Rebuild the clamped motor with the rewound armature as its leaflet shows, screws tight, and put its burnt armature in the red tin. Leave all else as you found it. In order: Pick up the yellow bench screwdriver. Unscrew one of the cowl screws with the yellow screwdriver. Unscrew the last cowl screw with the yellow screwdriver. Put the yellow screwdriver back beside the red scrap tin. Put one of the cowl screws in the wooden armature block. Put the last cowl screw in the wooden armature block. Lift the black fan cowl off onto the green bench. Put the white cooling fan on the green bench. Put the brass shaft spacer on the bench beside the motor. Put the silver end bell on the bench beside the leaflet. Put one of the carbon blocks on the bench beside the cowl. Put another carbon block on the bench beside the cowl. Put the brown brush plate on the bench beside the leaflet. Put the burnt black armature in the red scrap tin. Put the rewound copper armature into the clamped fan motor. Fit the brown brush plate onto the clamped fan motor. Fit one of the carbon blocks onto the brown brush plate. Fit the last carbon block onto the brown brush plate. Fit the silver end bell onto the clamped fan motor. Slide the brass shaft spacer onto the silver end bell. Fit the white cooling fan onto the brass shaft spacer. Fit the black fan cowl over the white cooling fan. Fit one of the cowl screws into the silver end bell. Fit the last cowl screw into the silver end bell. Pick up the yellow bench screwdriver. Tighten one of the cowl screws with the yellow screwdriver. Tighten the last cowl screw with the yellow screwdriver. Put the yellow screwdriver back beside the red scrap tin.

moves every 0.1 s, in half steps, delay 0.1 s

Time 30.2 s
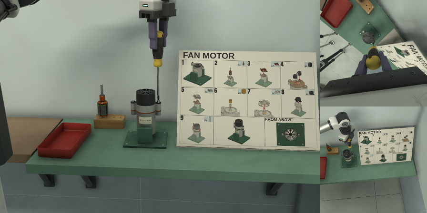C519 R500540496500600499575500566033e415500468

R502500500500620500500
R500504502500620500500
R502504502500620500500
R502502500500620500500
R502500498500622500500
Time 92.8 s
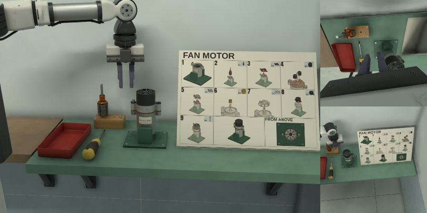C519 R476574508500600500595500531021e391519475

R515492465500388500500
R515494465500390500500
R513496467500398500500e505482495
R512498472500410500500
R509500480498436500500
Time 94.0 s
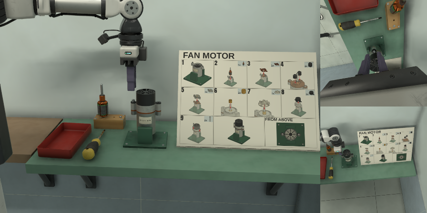C519 R480572497500600500506500600021e393512473

R500514500
R500526500500502500500
R500534500
R500536500
R500532500
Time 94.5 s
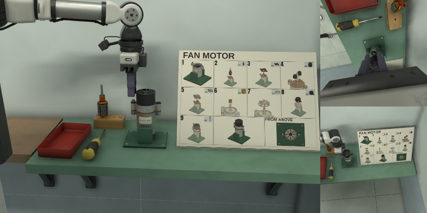C519 R480579497500600500507500600021e393515474

R500522500
R500510500
hold
hold
R500500500500500500496
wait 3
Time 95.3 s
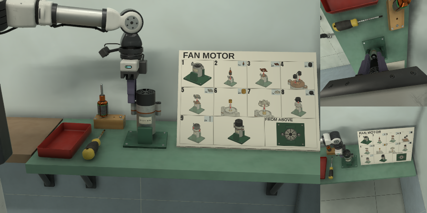C519 R480582497500600500507500600021e393516475

R500500500500500500496
hold
R500500500500500500497
hold
R500500500500500500497
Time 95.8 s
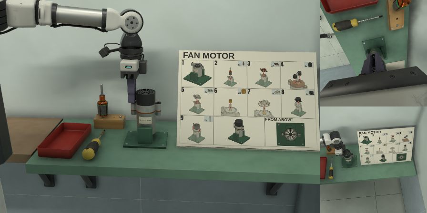C519 R480582497500600500507500600010e393516475

hold
hold
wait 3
R500472500
R500442500
R500426500
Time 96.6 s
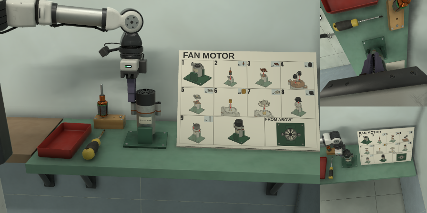C519 R480580497500600500507500600008e393515474

R497432507
R479450534
R459474561
R446498580
R441520585
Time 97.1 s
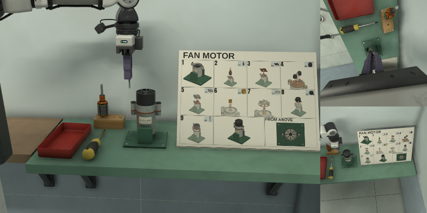C519 R475565506500600499507501600008e390510472

R444544580
R453568569
R465588548502500500500e486556512
R479598530e490556512
R490590514
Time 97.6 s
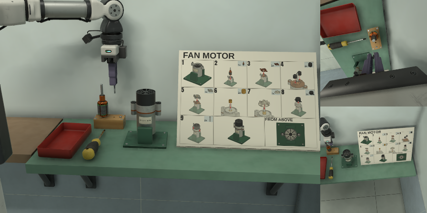C519 R462581524500600499507501600008e386522475

R499570504
R502548500
R500528500
R500514498
hold
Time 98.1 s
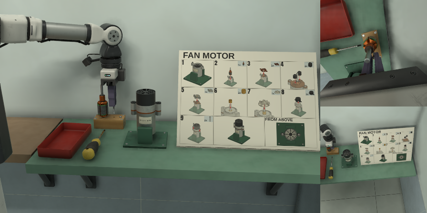C519 R462596525500600500507500600008e386527476

R500500500
hold
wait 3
R500514500
R500528500
R500536500
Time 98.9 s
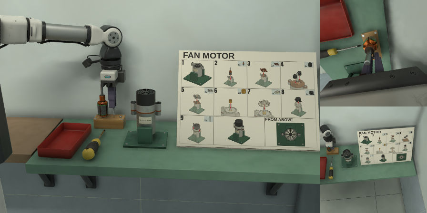C519 R462598525500600500507500600008e386529476

R500534500
R500530500
R500524500
R500516500
hold
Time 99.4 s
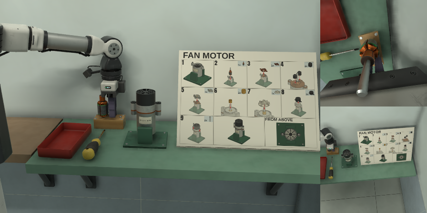C519 R462606525500600500507500600008e386532476

hold
R500504500500500500507
hold
hold
hold
hold
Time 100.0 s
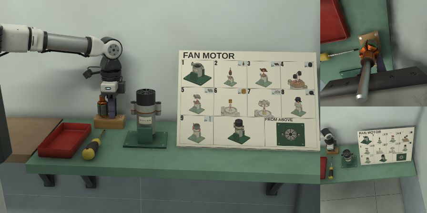C519 R462606525500600500507500600015e386532476

hold
R502488500
R502460500
R504428497
R507404493
R514400488500510500505
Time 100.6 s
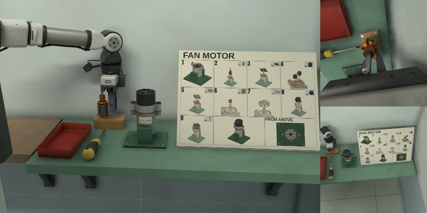C519 R462595524500600500507500600015e386525475

R519408481498528500500
R522426476498556500518
R525444478500584500500
R526458475500604500525
R530464473500610500500
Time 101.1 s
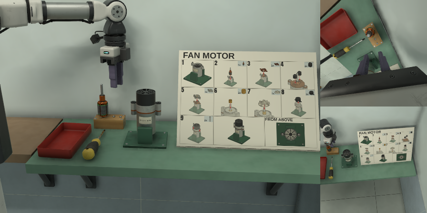C519 R468574519500600500554500584040e389517474

R532470470500610500513
R535476468500610500500
R535482464500612500513
R537486464500612500500e521512505
R539492463500610500504
